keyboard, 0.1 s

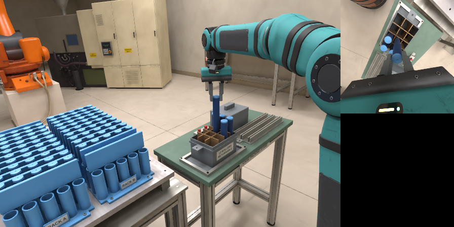R 158 307 867, 0 100 0, -100 0 7, 26. Camera 536, -3 38 92, 100 8 0

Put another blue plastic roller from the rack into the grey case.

> f18 x26
